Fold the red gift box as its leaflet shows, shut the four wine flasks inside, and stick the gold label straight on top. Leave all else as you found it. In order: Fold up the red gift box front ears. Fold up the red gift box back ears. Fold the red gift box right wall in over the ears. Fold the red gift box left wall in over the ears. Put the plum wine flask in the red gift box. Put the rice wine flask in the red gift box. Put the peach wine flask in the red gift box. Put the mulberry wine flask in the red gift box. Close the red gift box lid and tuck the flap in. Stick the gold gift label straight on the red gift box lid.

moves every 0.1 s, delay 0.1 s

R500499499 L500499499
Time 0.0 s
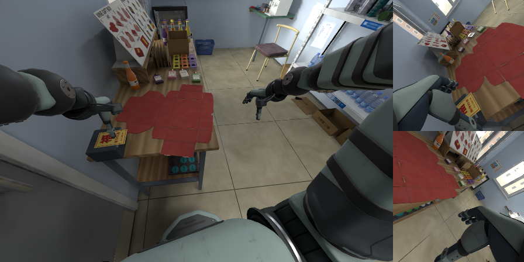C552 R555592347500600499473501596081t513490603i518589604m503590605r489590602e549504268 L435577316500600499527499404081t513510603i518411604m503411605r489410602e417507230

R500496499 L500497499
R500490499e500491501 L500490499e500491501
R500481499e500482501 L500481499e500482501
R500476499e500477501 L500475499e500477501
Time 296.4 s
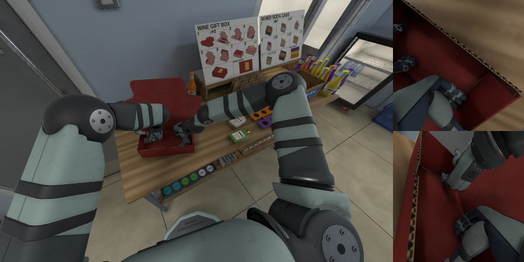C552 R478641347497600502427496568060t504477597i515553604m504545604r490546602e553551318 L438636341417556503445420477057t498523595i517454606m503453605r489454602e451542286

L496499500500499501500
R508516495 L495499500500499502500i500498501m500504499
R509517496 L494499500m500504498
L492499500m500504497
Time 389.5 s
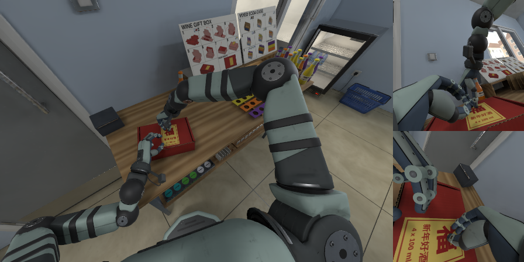C552 R465622347507599490415512552010t513528605i517550605m503550605r490551602e540541314 L462612323544548576535569437020t512477604i520445605m506444605r492466555e390616248

R502502499t500499500i500508502m500513504r500502500 L498499501498502502500
R503498498t500495500i500512501m500517504r500505500 L493497502495504504500
R504491497500501500500t500492500i500515500m500521502r500508500 L488494503492507507500
R504484495t500492500m500520501r500508500 L485492504491509509500
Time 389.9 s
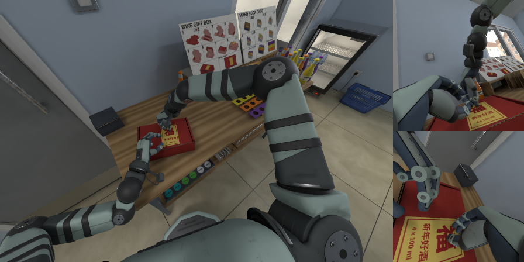C552 R465621346508599490415512552017t513526605i517557606m504555606r490553602e541540313 L461612323544552573531568433020t512477604i520445605m506444605r492466555e387611247

R505482493501503501500t500494500i500501499m500508499 L484492504490509510500
R508487488502506501500i500496500m500494498 L485495503488510511500e480435483
R510494486503509502500i500495500m500489498 L485496504487510512500e489441490
R510497484504511503500 L487498507485511513500e496454498
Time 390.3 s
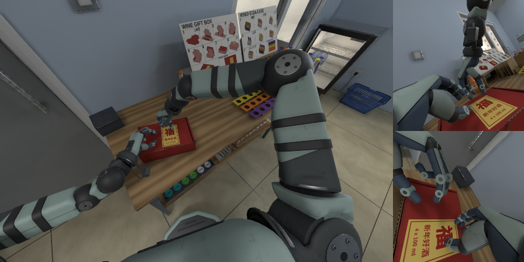C552 R467616343507599491418511556036t513519605i517564605m503570607r490561602e545536311 L455610325545567559512561422020t512477604i520444605m506444605r492466555e376585240

R511498482505513502500 L490501510484512514500
R510498480505513502500m500498500 L493502511483513515500
R510500478505514502500e500494493 L495504510483513516500
R509501477504514502500e494494492 L496503511483513516500
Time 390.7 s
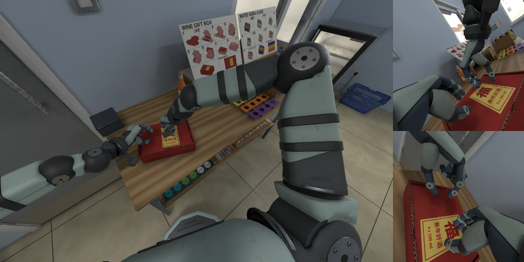C552 R471616336502600497429504570031t513518605i517561606m503561605r490561602e547532309 L450612328538585536487543411020t512477604i520444605m506444605r492466555e376570242

R508503476504515502500 L497504511483514516500
R506505475504515502500 L498503511484514516500
R505506475503515502500 L498505510484514516500
R504507477502514502500 L498512508487511513500
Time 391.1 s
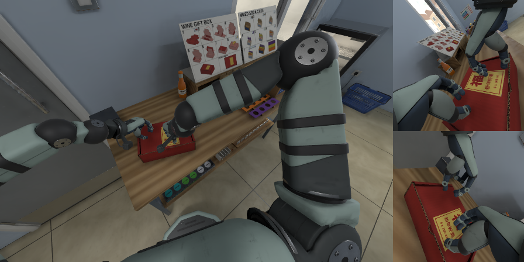C552 R473616327499600503445497584031t513518605i517561606m503561605r490561602e542527304 L448613332521597508462516409020t512477604i520444605m506444605r492466555e382559254

R503508481502512502500 L500523505492507508500
R502508488502508501500 L500526502496503504500
R501508494 L500520500
L500512500500500501500
